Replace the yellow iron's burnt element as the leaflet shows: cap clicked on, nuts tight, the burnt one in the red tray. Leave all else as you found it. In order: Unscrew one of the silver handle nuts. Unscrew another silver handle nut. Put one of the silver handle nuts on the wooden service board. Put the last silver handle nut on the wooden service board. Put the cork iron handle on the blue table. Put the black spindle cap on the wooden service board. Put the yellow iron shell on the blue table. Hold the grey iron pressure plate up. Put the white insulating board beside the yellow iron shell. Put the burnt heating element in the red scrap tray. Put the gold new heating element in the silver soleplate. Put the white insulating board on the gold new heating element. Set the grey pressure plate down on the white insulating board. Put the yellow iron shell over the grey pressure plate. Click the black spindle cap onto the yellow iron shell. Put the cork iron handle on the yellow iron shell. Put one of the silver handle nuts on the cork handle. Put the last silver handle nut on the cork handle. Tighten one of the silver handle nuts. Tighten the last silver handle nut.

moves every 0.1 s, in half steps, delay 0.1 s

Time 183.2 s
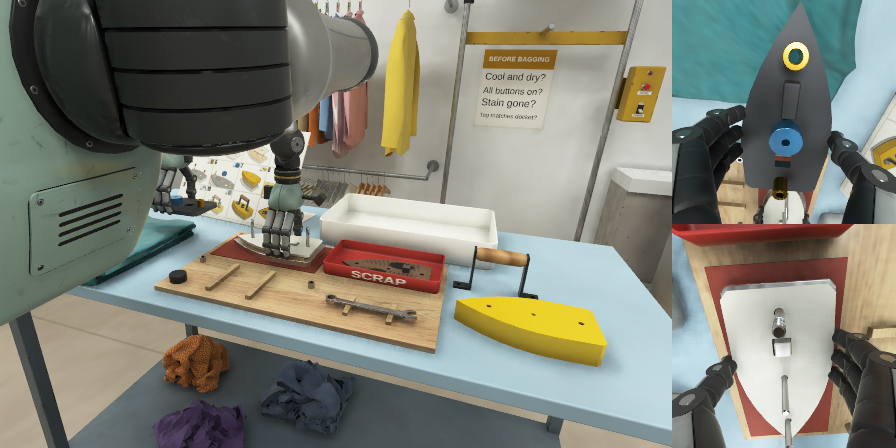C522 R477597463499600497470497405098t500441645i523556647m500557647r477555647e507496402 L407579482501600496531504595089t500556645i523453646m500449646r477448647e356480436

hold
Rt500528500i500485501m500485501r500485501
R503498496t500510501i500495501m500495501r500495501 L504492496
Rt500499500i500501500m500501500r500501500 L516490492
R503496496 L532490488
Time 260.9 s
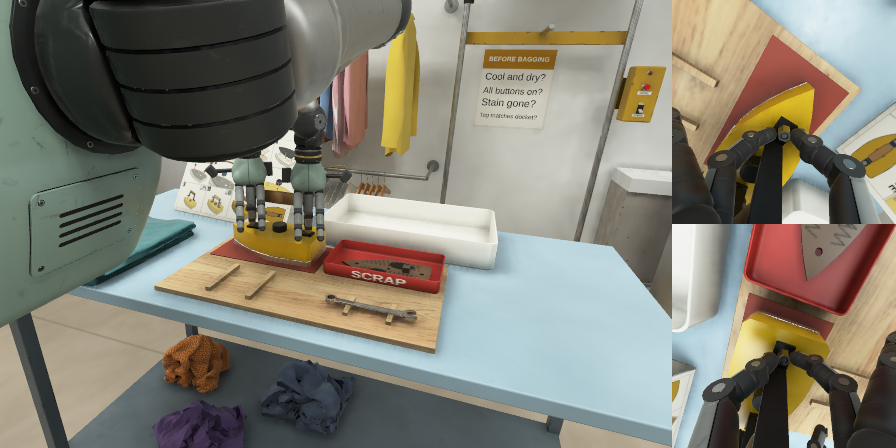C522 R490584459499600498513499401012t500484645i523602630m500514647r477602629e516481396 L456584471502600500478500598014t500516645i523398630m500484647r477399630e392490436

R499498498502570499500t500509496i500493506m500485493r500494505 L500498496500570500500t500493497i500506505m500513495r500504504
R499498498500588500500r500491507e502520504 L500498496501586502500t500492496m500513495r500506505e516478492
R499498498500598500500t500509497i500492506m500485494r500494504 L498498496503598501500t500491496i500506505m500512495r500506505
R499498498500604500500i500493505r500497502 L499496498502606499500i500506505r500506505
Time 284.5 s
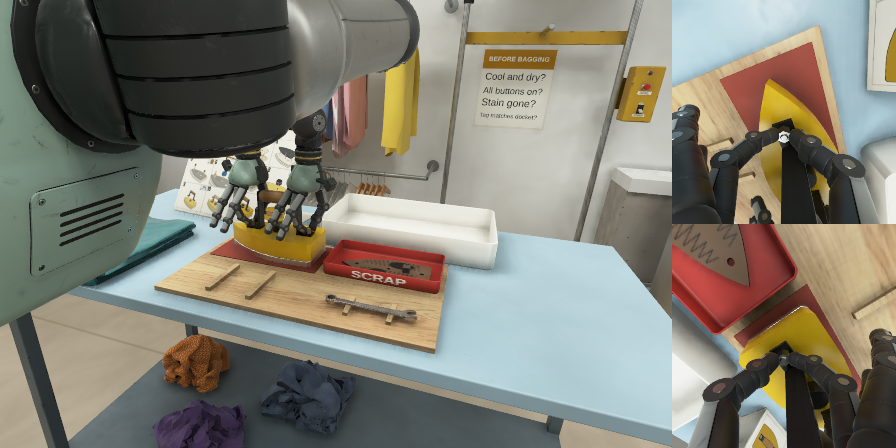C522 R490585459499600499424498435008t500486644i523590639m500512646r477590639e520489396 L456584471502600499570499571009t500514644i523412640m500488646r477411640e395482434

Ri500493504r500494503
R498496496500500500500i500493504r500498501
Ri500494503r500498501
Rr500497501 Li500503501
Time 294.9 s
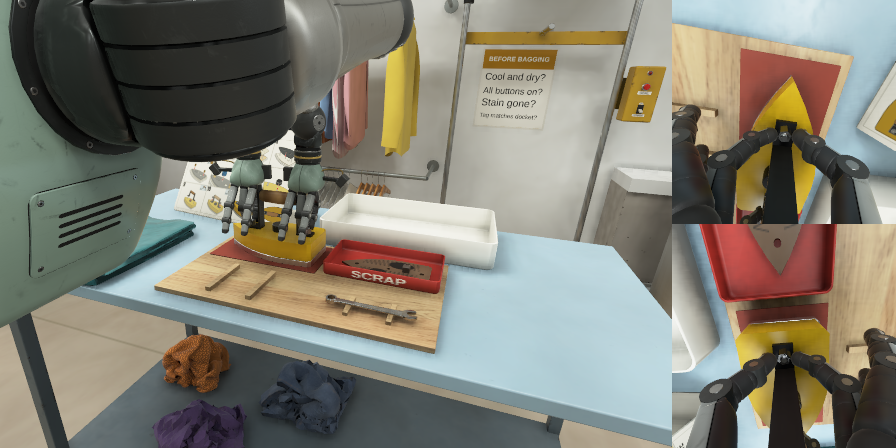C522 R489585459499600499468498405015t500483645i523587641m500515646r477588640e518485396 L456584471502600500523500597015t500518645i523411639m500485646r477411640e394487436

R500498496500474500500t500503500i500516488m500497500r500514489 L498498496500474500500t500497500i500486490m500502500r500486489
R498498496500430500500t500504500i500515489m500496500 L499498498500430500500t500496500m500504500
R499498498500420500500t500504500 L497498499500420500500
R499498498500448500500t500501500m500499500 L496498497500448500500t500501500m500501500
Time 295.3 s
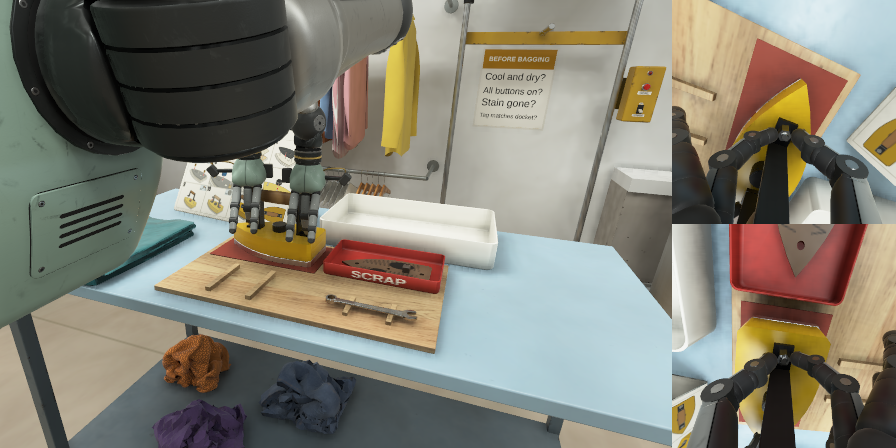C522 R490585459500600498500498400012t500484645i523600631m500514646r477600631e517483396 L456584471502600500491500600012t500517645i523399631m500486646r477400631e393489436

R499498498502494499500t500503499i500500501m500494498r500500501 L498498496500494500500t500497499i500501500m500506498r500501500
R499498498503540501500t500507497i500495504m500489495r500496503 L501498497500538500500t500494497i500504503m500511495r500506505
R499498498501570502500t500509496i500494505m500486494r500494505e504516503 L499498498500570500500t500491497i500506505m500513494e514480493
R499498498500584500500i500491507m500486494r500494505 L499498498500586500500t500492497i500506505r500506505
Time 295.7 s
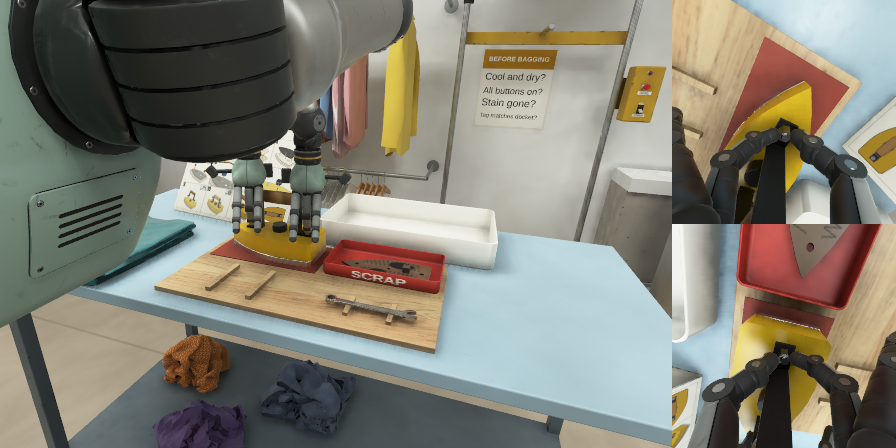C522 R489585459500600499500499400011t500485645i523602630m500514646r477601630e517483396 L456584471502600500490500600010t500516645i523400631m500488646r477400631e393490436

R498498496499594498500t500509497i500494504m500486495r500494505 L499498498502596499500t500491497i500506505m500513495r500506505
R498498496500606500500i500497502r500493505 L498498496502604499500t500492497i500506505r500507505
R499498498500584500500i500499500r500493505 L498498496502584499500i500507505r500507504
R499498498500542500500r500493504 L499498498502542499500i500507504r500507504
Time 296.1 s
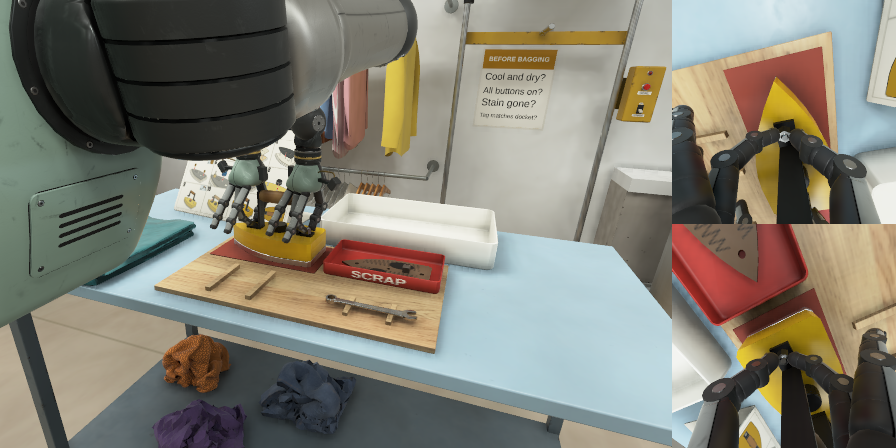C522 R490585459499600499430499429009t500485645i523587641m500512646r477592637e519487396 L456584471502600499564499577009t500515644i523407637m500488646r477408638e395484435

Rm500487494r500493504 Li500504503r500507504
Rr500493504 L498498496500500500500i500504503r500507504
Ri500504497r500493504 Li500505503r500507504
R498498496500492500500t500504498i500502499m500493497r500498501 L499498498500490500500t500496499i500502501m500506498r500501501
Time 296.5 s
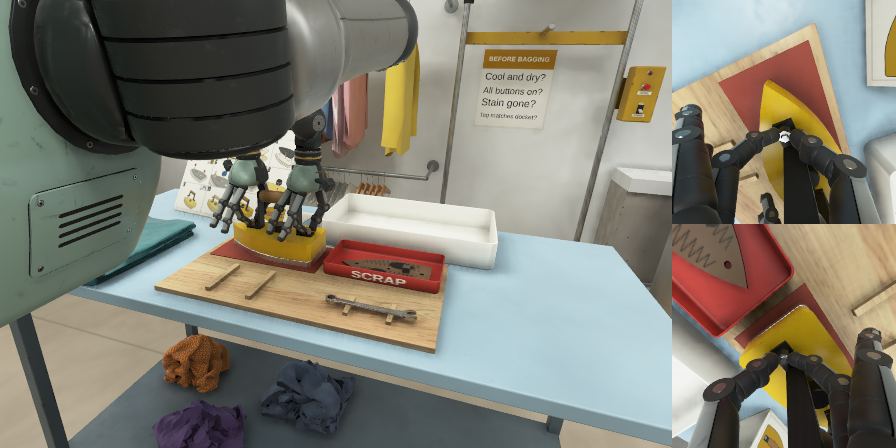C522 R490585459499600499422499437009t500486645i523584643m500512646r477584642e520489396 L456584471502600500572499570008t500515644i523412641m500489646r477416642e395483434

R498498496500476500500t500499500i500501500m500500501r500504498 L499498498500476500500t500499500i500498498m500499500r500496498
R499498498500448500500m500501500r500505497 L499498498500450500500t500501500i500496497r500495497
R499498498500416500500 L499498498500418500500m500499500
R501498497500422500500t500499500m500501500e486480503 L498498496500420500500t500502500
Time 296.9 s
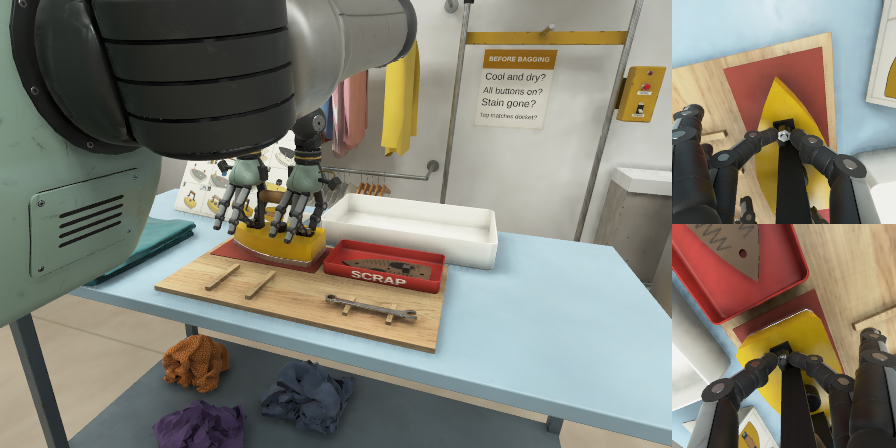C522 R490585459499600499443499418011t500484645i523585643m500513647r477586641e519488396 L456584471502600500549499587011t500516645i523413641m500487646r477414641e394484435

R501498497500460500500m500502500r500502499 L496498497500458500500m500499500
Rt500497500i500503498m500503500r500503498 Lt500502500
hold
Ri500505497r500503498 Lt500501499
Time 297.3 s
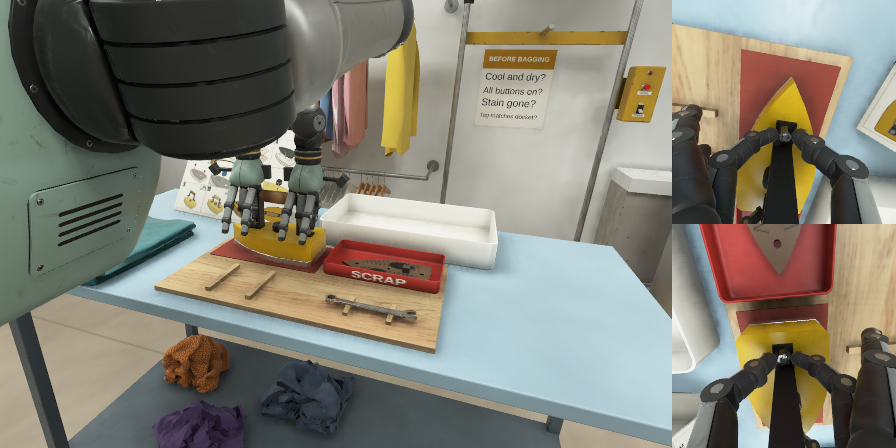C522 R490585459499600499468498405015t500483645i523586642m500516647r477589639e518484396 L456584471502600500523500597014t500518645i523412640m500486646r477413640e393487436

R498498496500474500500t500505500i500516488m500496500r500514490 L501498497500476500500t500497500i500485489m500503500r500484489
R498498496500430500500t500505500i500515488m500495500 L501498497499430498500t500496500m500504500
R497498499501420502500t500505500m500495500 L499498498497420499500m500505500
R499498498500448500500t500501500m500499500 L497500499498448501500t500500499i500496496m500501500
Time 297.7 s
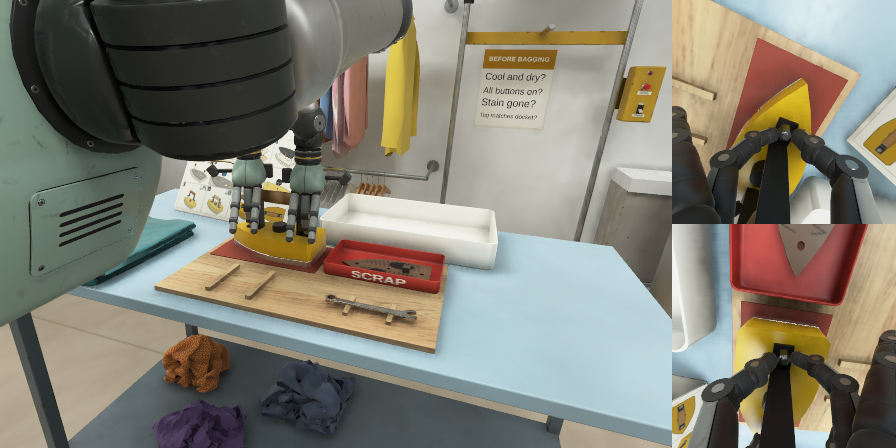C522 R490585459500600499500499400012t500484645i523599633m500514647r477601631e517483396 L456584471502600500491500600012t500517645i523400631m500487647r477400632e393489436

R501498497500494500500t500504498i500503498m500493497r500500499 L498500496501494502500t500497499i500500499m500507497r500500499
R499498498500540500500t500507497i500499500m500488495r500497503 L498500496502538499500t500494497i500504503m500512494r500504503
R499498498502570499500t500510496i500496503m500485493r500494505 L499498498502570499500t500492497i500506505m500514494r500506505e512480494
R499498498502586499500i500494505r500494505 L497498499500586500500t500492497i500506505r500506505
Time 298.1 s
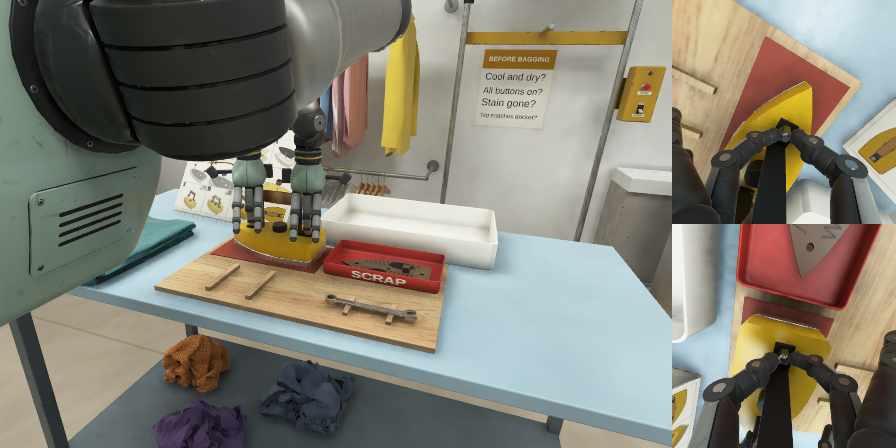C522 R490585459499600498494498400010t500485645i523599632m500513646r477601631e517483396 L456585471502600500497500600009t500516644i523400631m500489646r477400631e393490436

R498498496500596500500i500494505m500485494r500494505 L499496498503596501500t500492497i500506505r500506505
R498498496500604500500i500493505r500494505e502522504 L499496498502604499500i500507505r500506505
R498498496500584500500i500494505m500486494r500493505 L499498498502584499500i500507504r500507505
R498498496500542500500i500494504r500493505 L499496498500542500500i500507504r500507504
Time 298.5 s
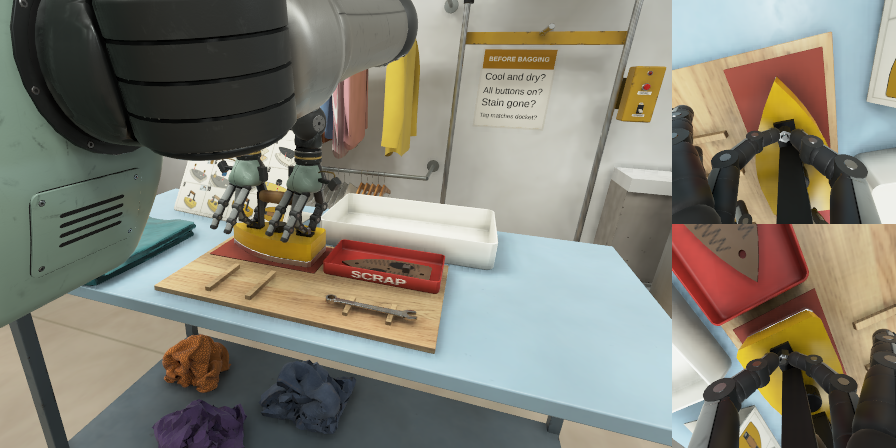C522 R490585459499600499429499429009t500486645i523592638m500512646r477594636e519487396 L456584471502600500564499577009t500515644i523407637m500489646r477407637e395484435

Ri500494504r500496503 L498496496500510500500i500507504r500504503
Rr500496502 Li500507504r500504503
Lt500494498i500506503m500511495r500505503
R499498498500492500500t500505498i500500499m500493497r500499500 L499498498500492500500t500497499i500501501m500506498r500502501
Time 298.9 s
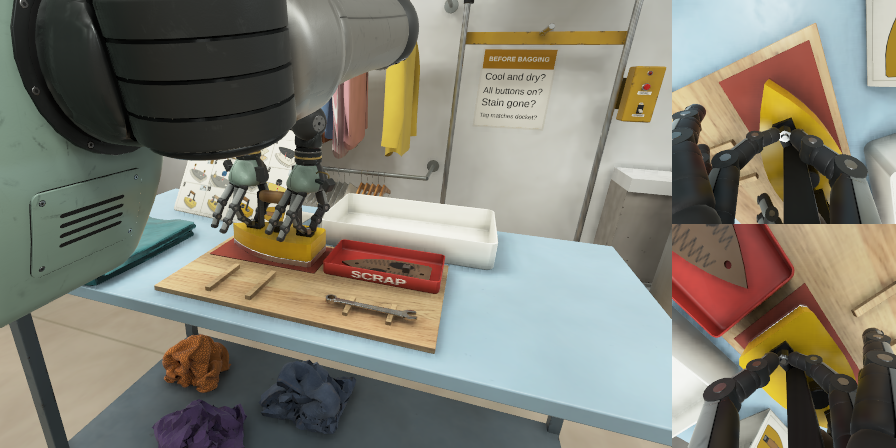C522 R490585459499600499423499437009t500486645i523586642m500512646r477587641e520488396 L456584471501600500571499570009t500515644i523416642m500489646r477412641e395483434

R499498498500478500500t500501500i500502499m500500501r500503499 L499498498500478500500t500499500i500496498m500501500r500498498
R498498496500450500500t500499500m500501500 L499498498500450500500t500501500m500499500r500496497
R498498496500416500500t500499500i500502499r500501500 L499498498500416500500
R499498498500420500500t500499499m500501499r500501500 L499500498500420500500t500501500m500499500
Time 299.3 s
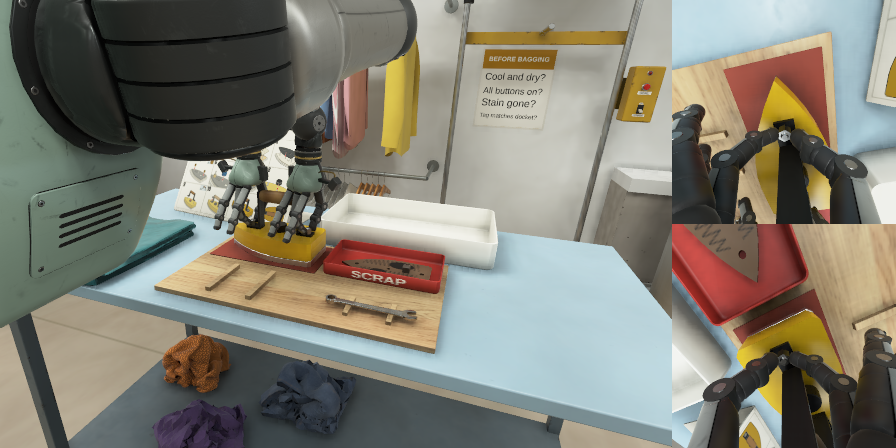C522 R490585459499600499442498418011t500485645i523588641m500513647r477589640e519487396 L456584471501600500550500587011t500516644i523414641m500487647r477413641e395484435

R499498498500458500500t500499500i500501499 L498500496500458500500t500502500
Rt500497500i500504497m500503500 L498498496m500499499
Rt500497500i500505497
Rm500501500
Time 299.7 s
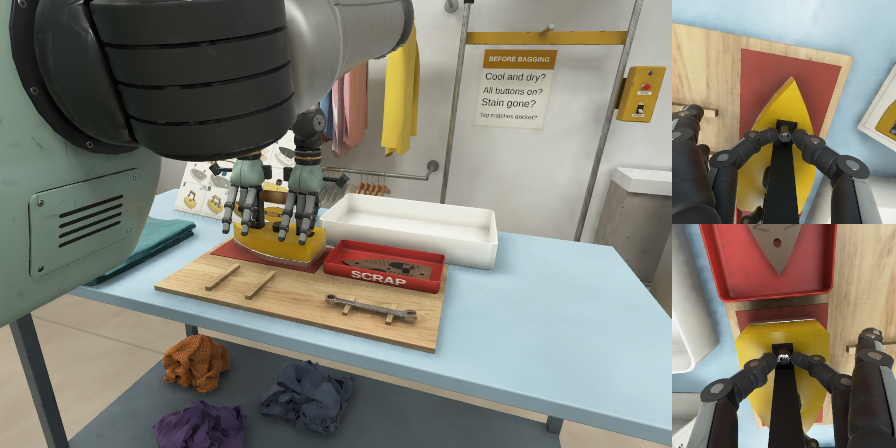C522 R490585459499600498468498405015t500483645i523585643m500515646r477588641e518485396 L456584471501600500523500597014t500518644i523413640m500486646r477412640e394488436

R499498498502476499500t500504500i500517487m500496500r500514488 L497498499500476500500t500498501i500484489m500504501r500485489
R499498498500430500500t500505500 L499498498499430498500t500496501m500503501
R499498498500420500500m500495500 L499500498499420498500m500504500
R499498498500446500500t500501500m500499500 L497500499500446500500t500499499m500502499
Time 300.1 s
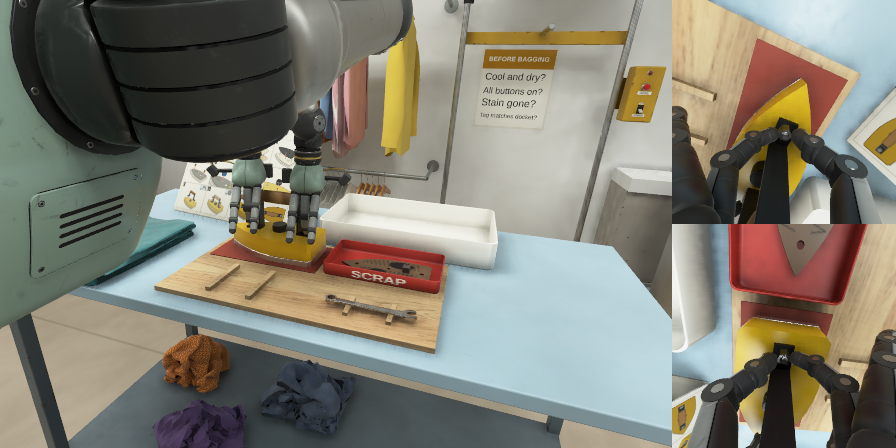C522 R490585459500600498499498400013t500484645i523598634m500514647r477596635e517483396 L456584471502600500492500600012t500517645i523400632m500487647r477400631e393489436

R501498497500476500500t500509496i500502498m500485493r500504496 L498498496500476500500t500491496i500501501m500515493r500501500
Rt500517491i500499501m500472485r500501499 Lt500482491i500504504m500528485r500504503
R499498498500516500500t500524487i500495504m500465478r500497502 L499500498500516500500t500476488i500506505m500536478r500506505
R499496498500546500500i500494505m500467479r500496503 L499498498500548500500t500477488i500507506m500534479r500506505e517486494
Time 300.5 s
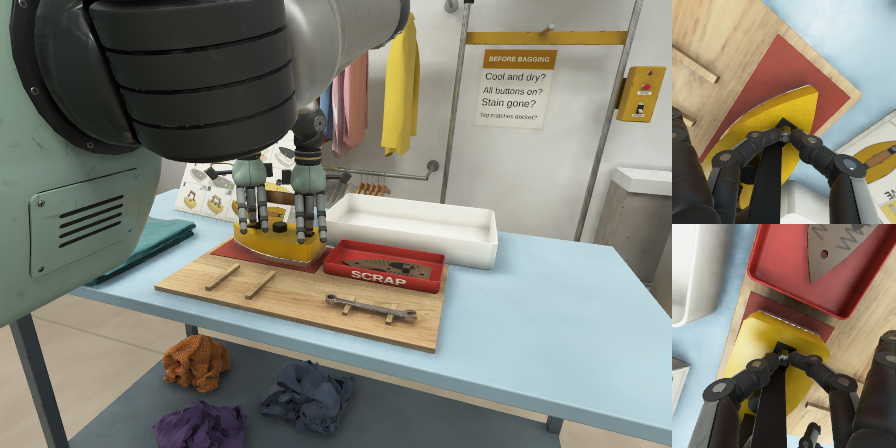C522 R490585459500600498515499401008t500486644i523598633m500512646r477596635e516482396 L456584471502600500476501597007t500515644i523400632m500489646r477401632e392491437

R498496496502572499500i500493505m500466479r500496503 L498496496501572502500t500480490i500506505m500531482r500506505
R498496496502586499500i500494504r500498501 L498496496503586501500t500486494i500506505m500523489r500506505
R498496496500596500500r500499500e504520503 L498498496502596499500t500489495i500507505m500518492r500507505
R498496496500606500500i500495503 L498498496502604499500t500487494m500521490r500507504
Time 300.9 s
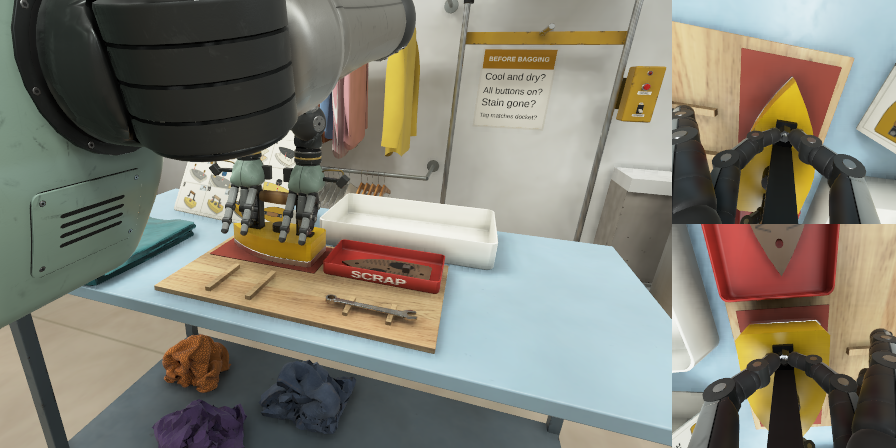C522 R490585459499600499461499408007t500487644i523590639m500511645r477588641e518485396 L456584471501600500531500595007t500514644i523407637m500489646r477407637e394487435

R499496498502586499500i500494503m500467480r500502499 L498498496500584500500t500484493m500525487r500504503
R499496498500544500500 L498498496500544500500t500481491m500528484r500505503
Ri500495503 Lt500482492m500526486r500505503
Ri500494503 Lt500486494i500501501m500521490r500502501
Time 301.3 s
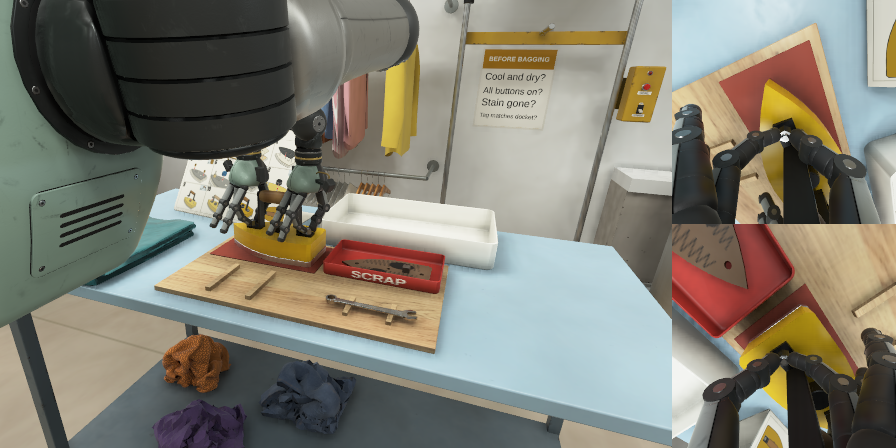C522 R490585459499600499422498437007t500487644i523584642m500511646r477587641e520489396 L456584471501600499571499570007t500515644i523411640m500490646r477413641e395483434

Lt500484492m500524487r500502501
Lt500481491m500528485r500501501
Lt500479490i500500499m500531482r500502501
Lt500477488m500534479r500501500
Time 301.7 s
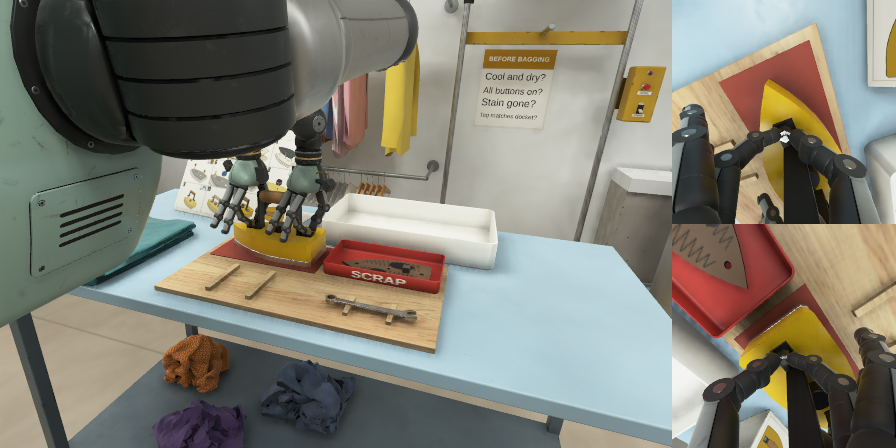C522 R490585459499600499423498437007t500487644i523579645m500511646r477589640e520489396 L456584471501600499571499570007t500515644i523413641m500490646r477416643e395483434

R496494497 Lr500498499
Lr500500499
Lr500501500
Lr500500499
Rt500517492i500499500m500474486 Lt500482492i500496497m500526486r500500501
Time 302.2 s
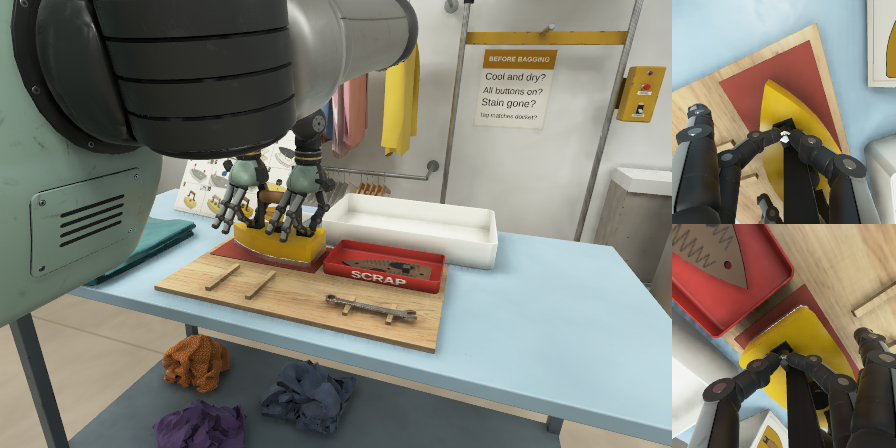C522 R490585459499600499423498437007t500487644i523579645m500511646r477589640e519489396 L456585471501600499571499570007t500514644i523416643m500490646r477417643e395483434

Rt500506498m500490497 Lt500494497i500498499m500510496r500499500
Rt500499500i500501500m500500501 Lt500501500i500499500m500500501
Ri500501500m500501500 Lm500499500r500500499
Rt500499499 L499498498t500501500r500498499
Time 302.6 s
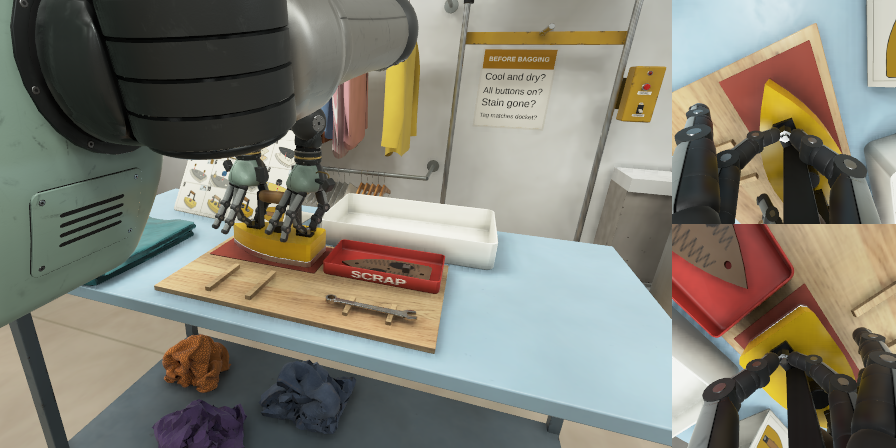C522 R490585459499600499423499437009t500486644i523578645m500512647r477589640e519489396 L456584471501600499571499570009t500515644i523416643m500489646r477417644e395483434

Rm500500499 Lm500500499r500496498
Rt500498499m500502499 Lt500503500i500497498m500497500r500495497
Rt500493500i500507496m500508499r500505497 Lt500508500i500492495m500491500r500489493
Rt500488501i500514492m500512500r500506496 Lt500512500i500487491m500486500r500491494
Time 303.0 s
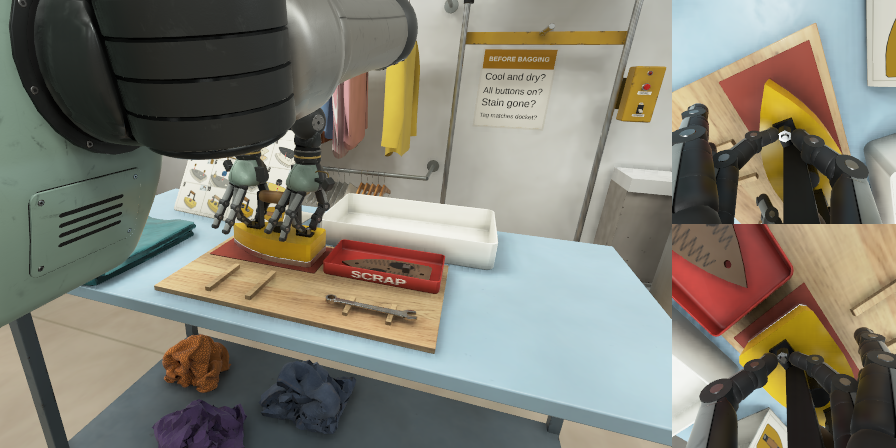C522 R489585459499600499423499437012t500484644i523579645m500514646r477589640e519488396 L456584471502600499571499570012t500517645i523416643m500487646r477417644e395483434

Rt500486501i500517489m500513501r500511491 Lt500513500i500487491m500486500r500485489
Rt500486501i500513491m500513501r500509493 Lt500513500i500490492m500488500r500491493
Ri500511492m500510500r500508493 Lt500510500i500493494m500491500r500493495
Ri500507494m500506500r500505495 Lt500505500i500496497r500494494
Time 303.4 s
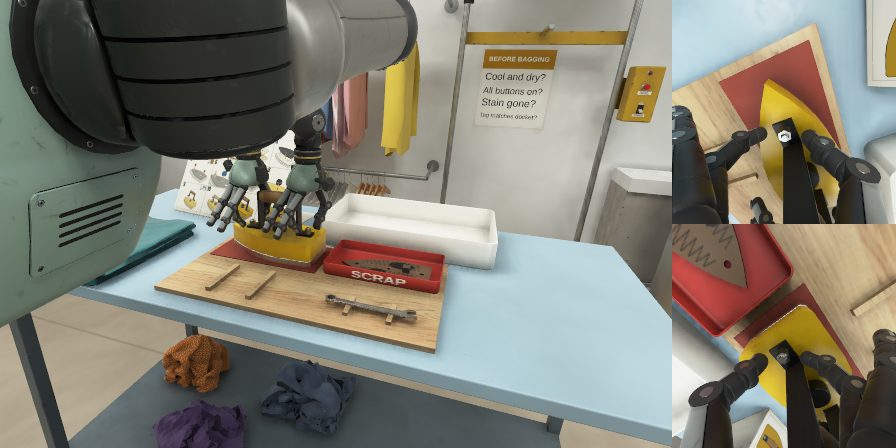C522 R489585459499600499423499437034t500474645i523593637m500525646r477595635e519488396 L456584471502600499571499570036t500528645i523404635m500474646r477406636e395483434

Ri500505496 Li500496496r500495495
Rr500504496 Li500497497
Rr500504496 Lr500497498
Rr500504496
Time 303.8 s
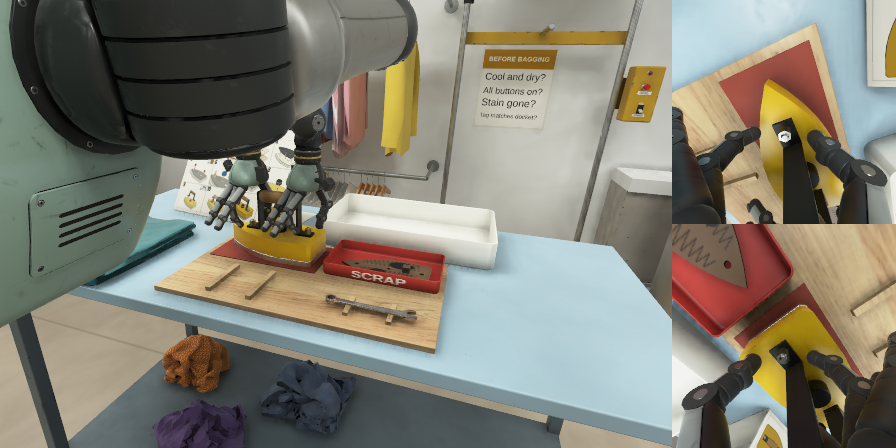C522 R489585459499600499423498437048t500466645i523602630m500532646r477598633e519489396 L456584471502600500571499570049t500534645i523399631m500467647r477399630e395483434

Li500499499
R501494497 L498494496
R501478497 L498480496
R502458495500496500500r500504496e496468496 L496460497500498500500
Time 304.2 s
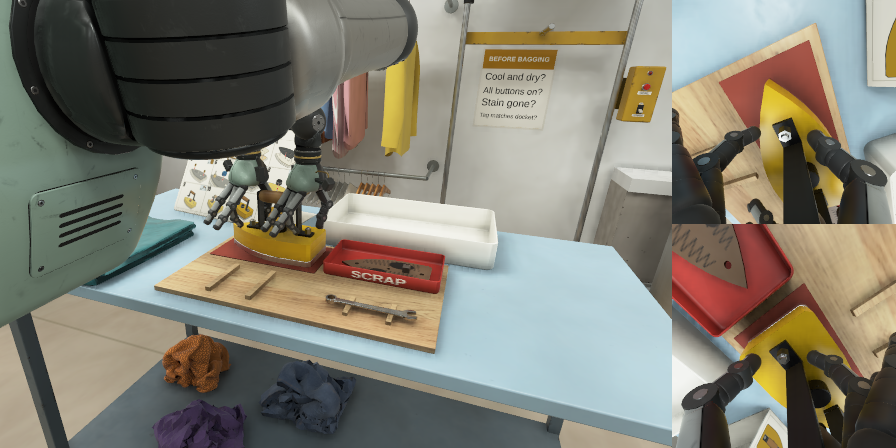C522 R489585459499600499423498437049t500466645i523602629m500532646r477598633e519488396 L456584471502600499571499570049t500534645i523398629m500467647r477397629e395483434

R510438484502486499500e505444484 L484442495500490500500
R520432472500476500500 L468432494500482500500
R528438466500470500500 L455434491500474500500
R532444466500466500500r500504496 L449440492500468500500
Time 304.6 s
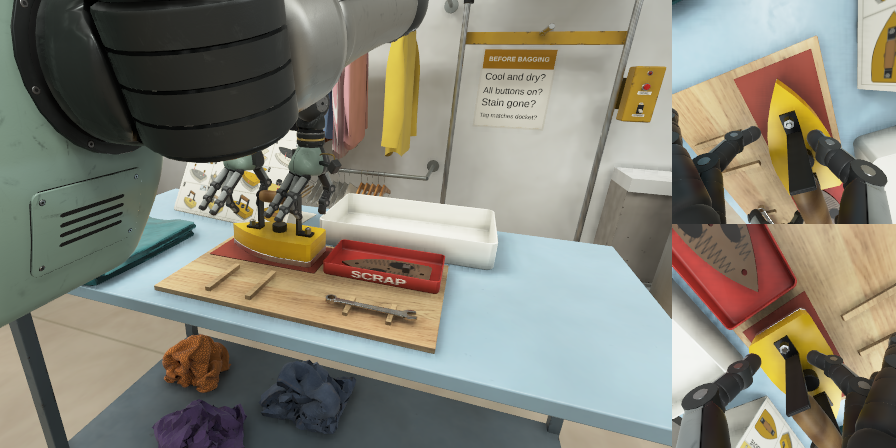C522 R492574457499600499429499429049t500466645i523602629m500532646r477598633e522478392 L453573471502600500566499575049t500534645i523398629m500467647r477397629e390477434

R532452466498464501500 L448448490498466501500
R533452463498464501500 L449450492498466501500
R531452464500466500500 L453452492500470500500e459474494
R528456468500468500500r500504496 L460458491500474500500e468470489
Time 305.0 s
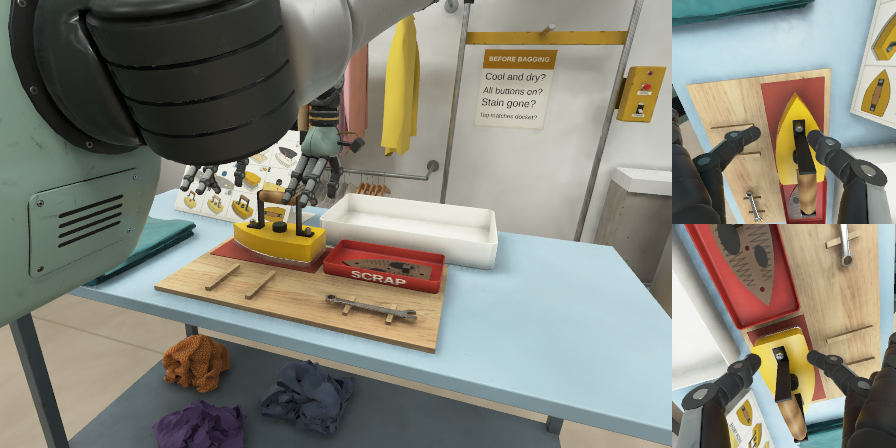C522 R499563450499600499450499413049t500466645i523602629m500532646r477597634e530470385 L442561469502600500546499589049t500534645i523398629m500467647r477397629e377470434

R522466473499476498500 L469468491498480501500e481474489
R517476480499482498500 L478478496498486501500e491480491
R508488489 L487488497
hold
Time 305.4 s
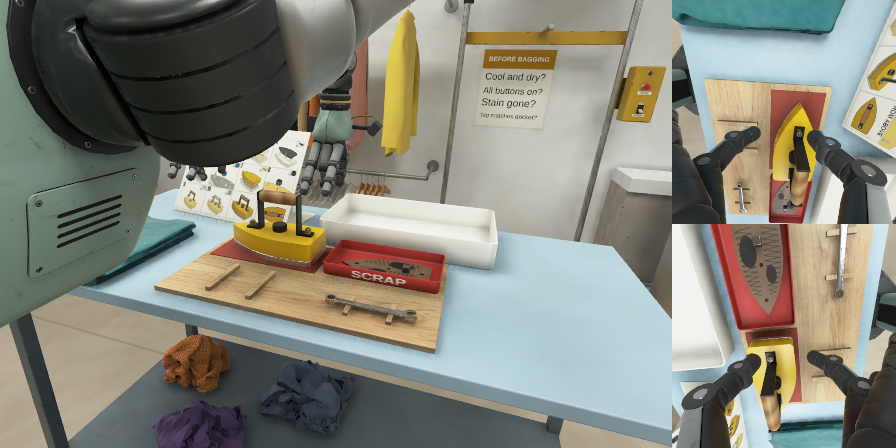C522 R504555444500600499468499405049t500466645i523602629m500532646r477597634e534465379 L435554468502600500531500595049t500534645i523398629m500467647r477397629e371464431

Rr500504497 L499498498500500500500
R497498499500500500500
hold
Rr500504496
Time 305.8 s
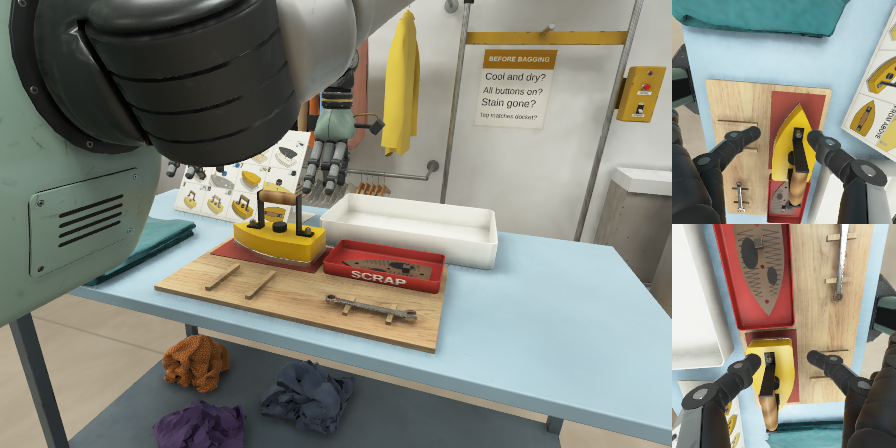C522 R505555444500600499469499405049t500466645i523602629m500532646r477598633e534464378 L434554468502600500531500595049t500534645i523398629m500467647r477397629e370464431

hold
Rr500504497
hold
hold
hold
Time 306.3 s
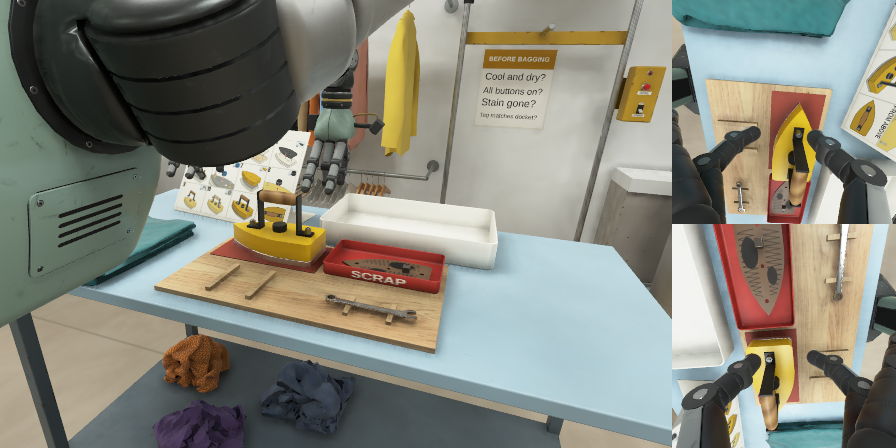C522 R505555444500600499469499405049t500466645i523602629m500532646r477601631e534464378 L434554468502600500531500595049t500534645i523398629m500467647r477397629e370464431

hold
hold
hold
hold
